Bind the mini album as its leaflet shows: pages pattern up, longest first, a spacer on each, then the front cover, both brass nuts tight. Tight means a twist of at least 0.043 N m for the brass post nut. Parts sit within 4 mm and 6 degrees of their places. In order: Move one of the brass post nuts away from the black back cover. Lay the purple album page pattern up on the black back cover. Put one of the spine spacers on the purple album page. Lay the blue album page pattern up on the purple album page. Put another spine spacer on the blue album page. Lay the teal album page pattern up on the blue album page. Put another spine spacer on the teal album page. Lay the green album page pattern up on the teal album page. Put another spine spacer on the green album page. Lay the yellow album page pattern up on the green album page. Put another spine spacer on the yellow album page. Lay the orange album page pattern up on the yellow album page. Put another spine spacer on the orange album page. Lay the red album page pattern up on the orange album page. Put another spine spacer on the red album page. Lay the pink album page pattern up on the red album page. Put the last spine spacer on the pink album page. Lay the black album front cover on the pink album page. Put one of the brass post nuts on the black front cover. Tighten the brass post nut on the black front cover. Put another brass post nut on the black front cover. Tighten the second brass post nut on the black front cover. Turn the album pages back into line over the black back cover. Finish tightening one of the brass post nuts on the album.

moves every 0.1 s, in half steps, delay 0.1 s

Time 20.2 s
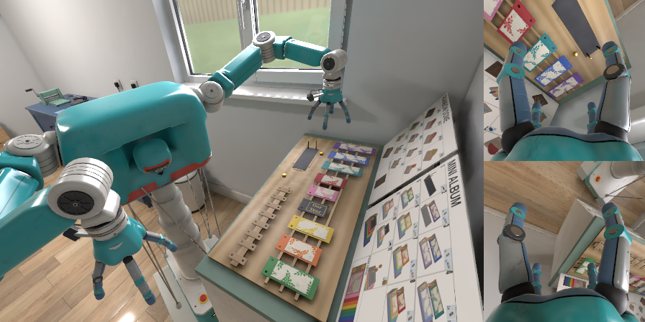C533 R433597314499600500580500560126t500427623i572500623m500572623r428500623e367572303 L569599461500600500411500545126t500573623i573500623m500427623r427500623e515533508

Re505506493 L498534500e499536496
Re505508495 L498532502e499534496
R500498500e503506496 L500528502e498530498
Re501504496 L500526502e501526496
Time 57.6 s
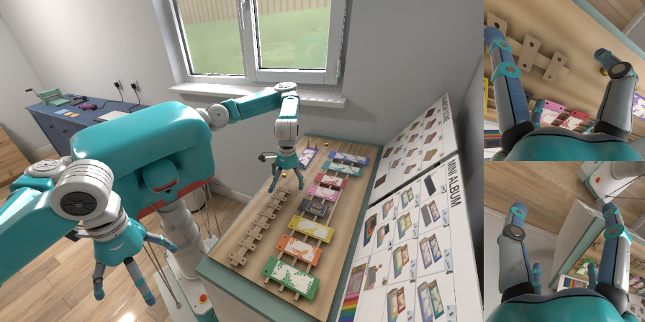C533 R432597314499600500580501560126t500427623i572500623m500572623r428500623e369575300 L520637418500600500429500570110t500562623i593500612m500439623r404500609e532580491

L489502482500468498500
L493500493500484500500
hold
hold
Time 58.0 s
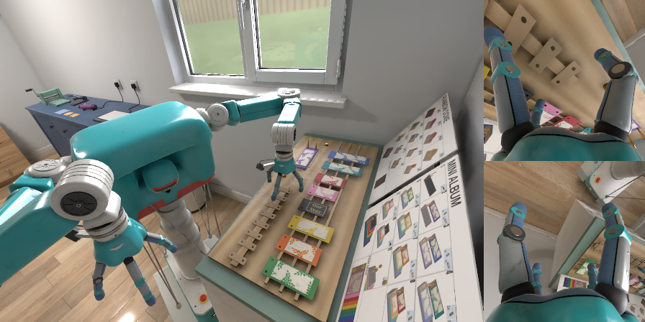C533 R432597314499600500580501560126t500427623i572500623m500572623r428500623e369575300 L518638414500600500416500554110t500562623i593500611m500439623r404500609e534585485

hold
Lm500499500
Lt500503500m500496500
Lt500507500m500492500
Lt500509500i502500498m500491500
Lt500508500m500493500
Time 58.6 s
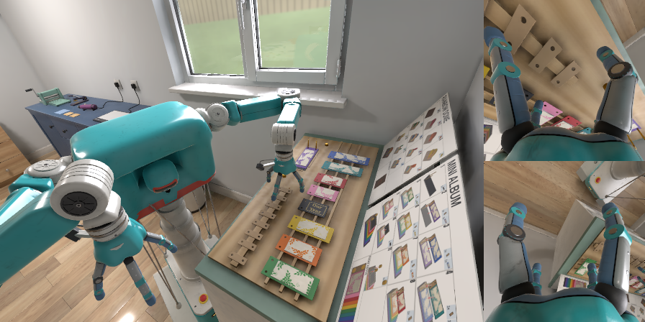C533 R432597314499600500580501560126t500427623i572500623m500572623r428500623e369575300 L518638414500600500416500554121t500567623i593500611m500433623r404500609e534585485

Lt500504500
Li502500498
Li504500496
hold
L500500502t500491500m500508500
L498508502t500488500m500512500
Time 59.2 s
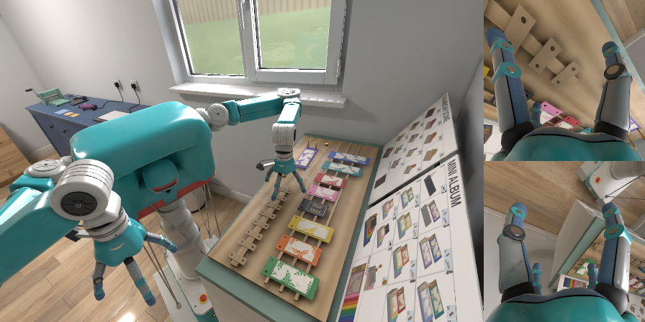C533 R432597314499600500580501560126t500427623i572500623m500572623r428500623e369575300 L518638414500600500416500554126t500573623i592500612m500427623r404500609e534585485

L497514504500502500500t500489499m500510499
L497518504t500492500m500510499
L498518502t500493500m500510500
L500516500498500500500t500494500m500512500
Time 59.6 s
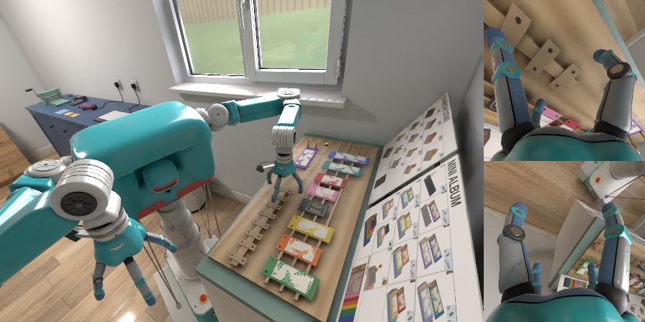C533 R432597314499600500580501560126t500427623i572500623m500572623r428500623e369575300 L518641415500600500416500555105t500559623i592500612m500441623r404500609e533586486

L500508502t500495500m500512500
L500502502t500494500m500510500
Lt500493500m500505500
Lt500492500m500503500
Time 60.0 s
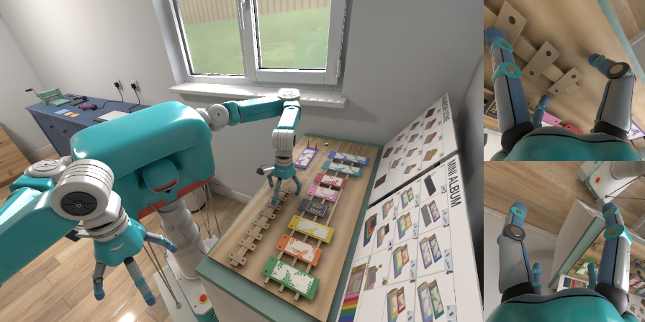C533 R432597314499600500580501560126t500427623i572500623m500572623r428500623e369575300 L518643415500600500416500555084t500552623i592500612m500454623r404500609e533588486

Lt500503500m500503500
Lt500503500m500502500
Lt500495500m500509500
Lt500488500m500511500
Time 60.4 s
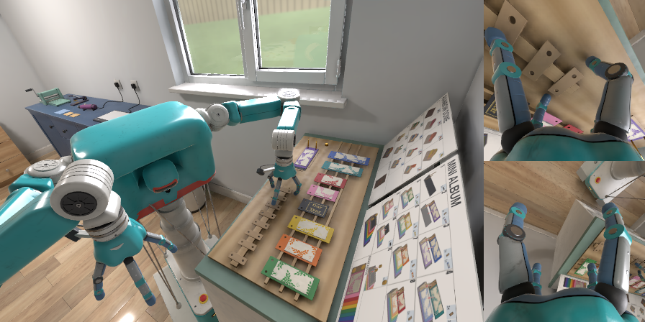C533 R432597314499600500580501560126t500427623i572500623m500572623r428500623e369575300 L518643415500600500416500555079t500550623i592500612m500458623r404500609e533588486

Lt500488500m500505500
Lt500489500m500505500
Lt500498499i503500497m500506499r501500501
Lt500498500i504500496m500502500r500500499
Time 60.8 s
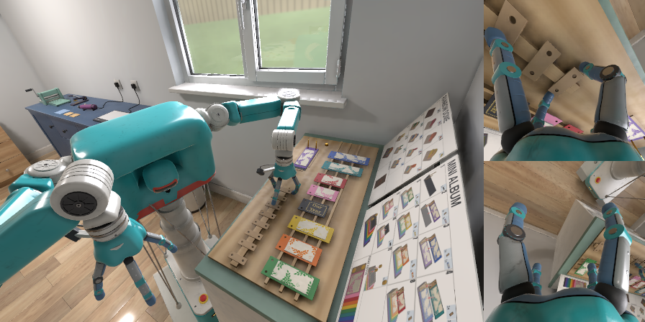C533 R432597314499600500580501560126t500427623i572500623m500572623r428500623e369575300 L518643415500600500416500555057t500536623i592500612m500465623r404500609e533588486

Lt500497499i503500497m500504499r501500501
Lt500495499i502500498m500502499r502500502
Li502500499m500503499r503500503
hold
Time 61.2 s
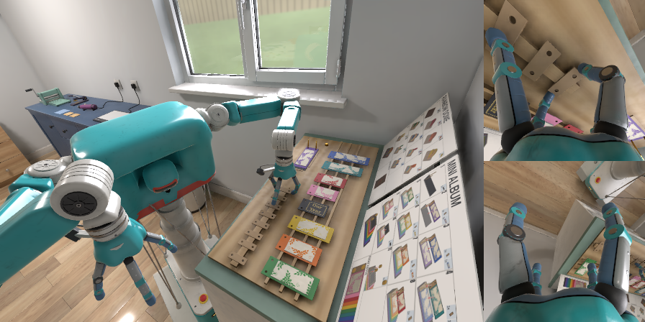C533 R432597314499600500580501560126t500427623i572500623m500572623r428500623e369575300 L518643415500600500416500555055t500535623i591500613m500466623r405500610e533588486

Li502500499m500504499
hold
L498496502
L498488502
L500478502
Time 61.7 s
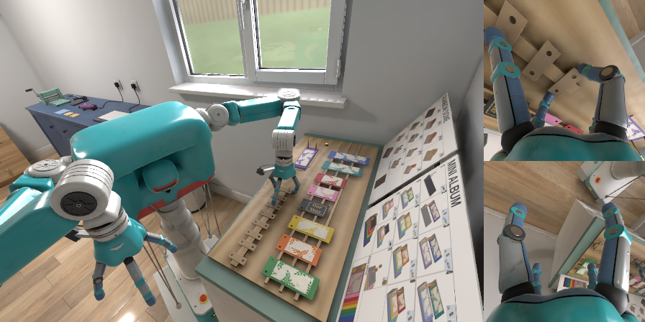C533 R432597314499600500580501560126t500427623i572500623m500572623r428500623e369575300 L518643415500600500416500555055t500535623i592500612m500466623r407500612e533588486

L508472515
L519472531
L532474556
L545474574
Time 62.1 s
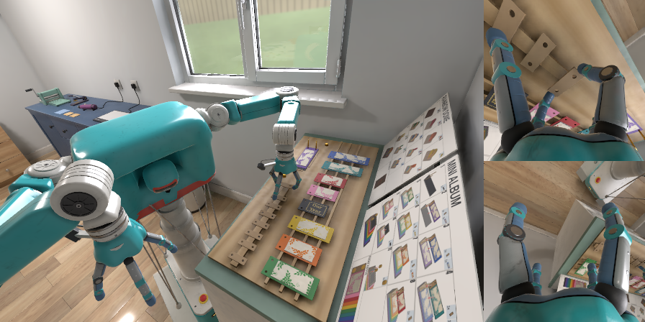C533 R432597314499600500580501560126t500427623i572500623m500572623r428500623e369575300 L520639418500600500416500555055t500535623i591500613m500466623r408500612e532582490

L552474585
L553474589
L553474589e424366521
L557474592e427396511
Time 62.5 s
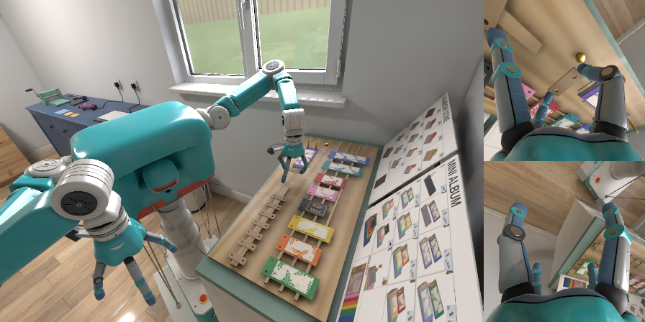C533 R432597314499600500580501560126t500427623i572500623m500572623r428500623e369575300 L530634435500600500416500555055t500535623i591500613m500466623r408500612e520556502

L557478592500500498500
L556482594
L557486592
L555494591
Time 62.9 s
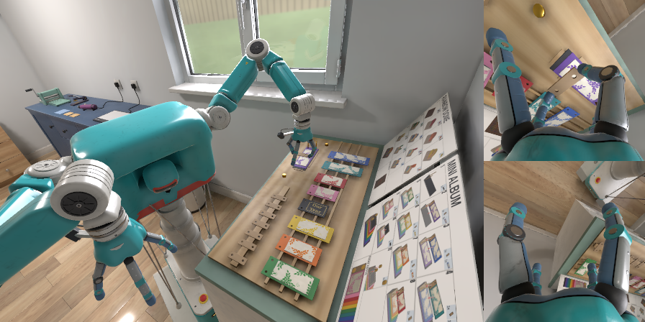C533 R432597314499600500580501560126t500427623i572500623m500572623r428500623e369576300 L542630454500600500416500555055t500535623i591500613m500466623r408500612e506538505

L554498593
L554498593
L550498585
L542500571
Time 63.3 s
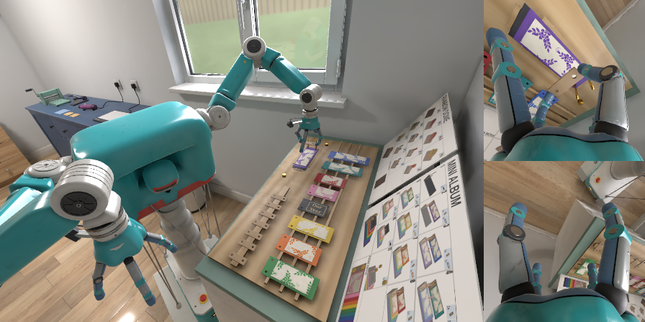C533 R432597314499600500580501560126t500427623i572500623m500572623r428500623e369575300 L555629474500600500416500555055t500535623i591500613m500466623r408500612e503537507

L530500553
L519498535
L509498518
hold
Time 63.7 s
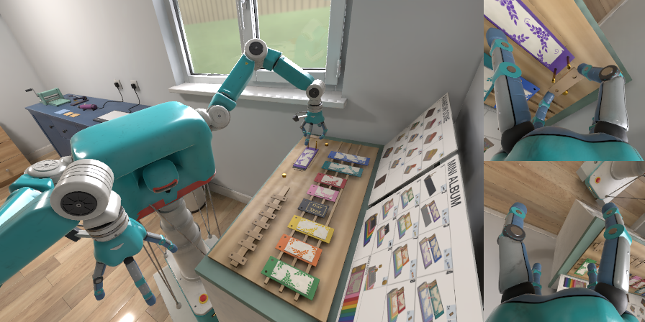C533 R432597314499600500580501560126t500427623i572500623m500572623r428500623e369575300 L562630486500600500416500555055t500535623i591500613m500466623r408500612e504539508

hold
hold
hold
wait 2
L495500495
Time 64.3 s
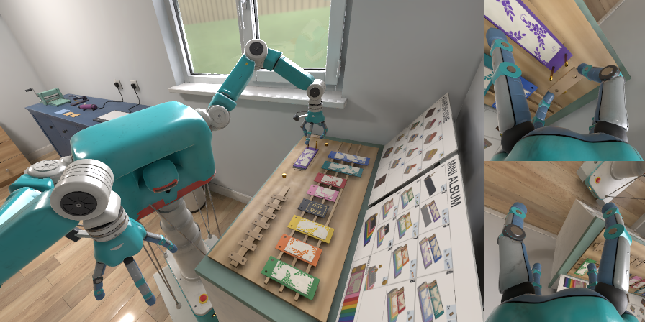C533 R432597314499600500580501560126t500427623i572500623m500572623r428500623e369575300 L563630486500600500416500555055t500535623i591500613m500466623r408500612e504539508

L492502489
L490504486
L492506487
L495510493
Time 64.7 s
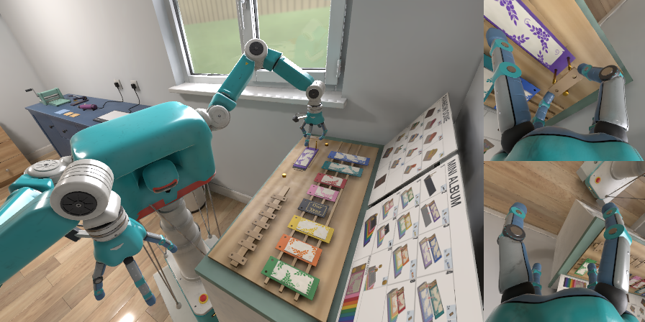C533 R432597314499600500580501560126t500427623i572500623m500572623r428500623e369575300 L561631484500600500416500555055t500535623i591500613m500466623r408500612e504539508

L496512497
L498512500
L500508500
L500504502
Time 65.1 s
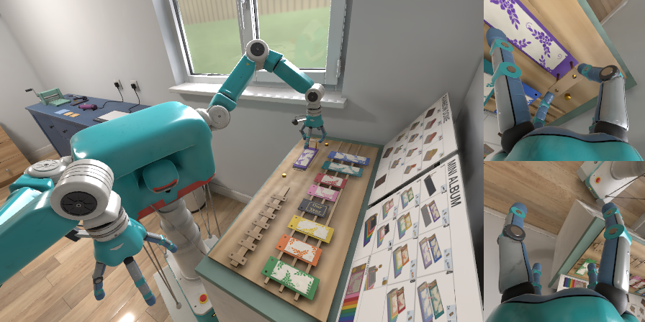C533 R432597314499600500580501560126t500427623i572500623m500572623r428500623e369575300 L561633483500600500416500555055t500535623i591500613m500466623r408500612e505540508

hold
hold
hold
L500506500
L500518502
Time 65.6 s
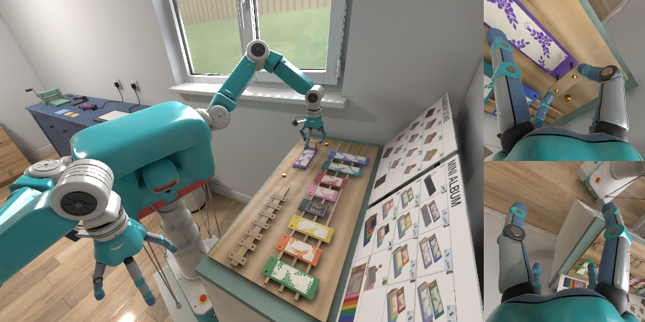C533 R432597314499600500580501560126t500427623i572500623m500572623r428500623e369575300 L561634483500600500416500555055t500535623i591500613m500466623r408500612e505540508

L500530502
L498536502
L498532502
L498524500
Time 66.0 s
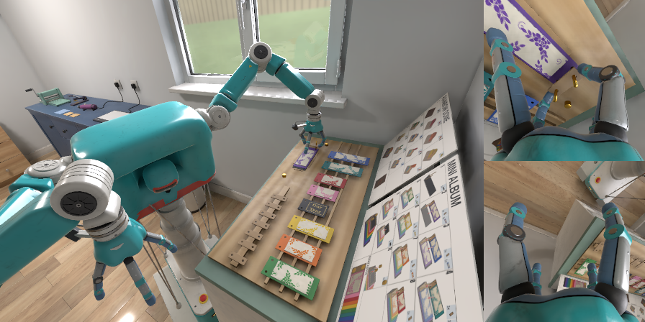C533 R432597314499600500580501560126t500427623i572500623m500572623r428500623e369575300 L561640483500600500416500555055t500535623i591500613m500466623r408500612e508543507

L500512500
hold
hold
hold
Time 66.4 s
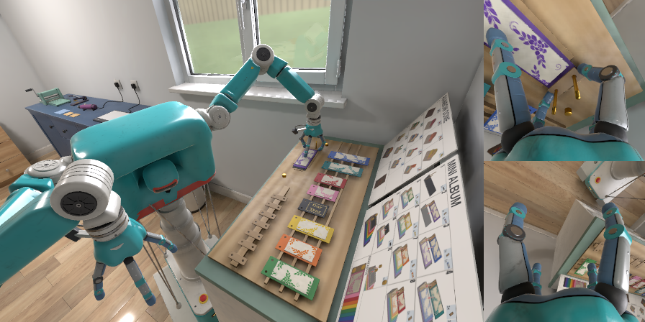C533 R432597314499600500580501560126t500427623i572500623m500572623r428500623e369575300 L561644483500600500416500555055t500535623i591500613m500466623r408500612e509545507

Lt500499500i501500499m500502500
Lt500499500i501500500m500501500
Lt500502500m500498500
Lt500503500m500497500
Lt500504500i500500501m500496500
Li501500500m500495500r499500499
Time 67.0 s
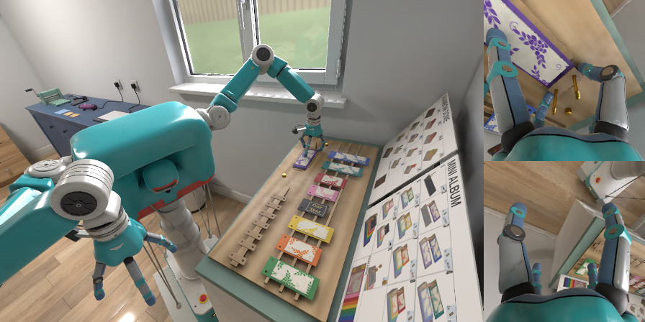C533 R432597314499600500580501560126t500427623i572500623m500572623r428500623e369575300 L561644483500600500416500555059t500537623i591500613m500465623r408500612e509545507

Li503500498r498500498
Lt500501500i504500497r497500497
hold
Li502500498
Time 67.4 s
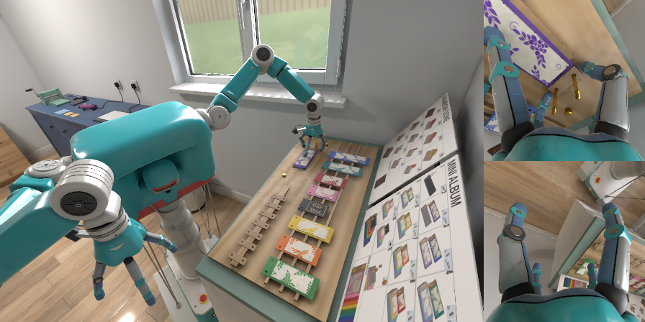C533 R432597314499600500580501560126t500427623i572500623m500572623r428500623e369575300 L561644483500600500416500555066t500539623i594500611m500460623r408500612e509545507

hold
Li501500499
Li501500499
L500492502500500502500t500509500m500492500
L500482502t500517500m500483500
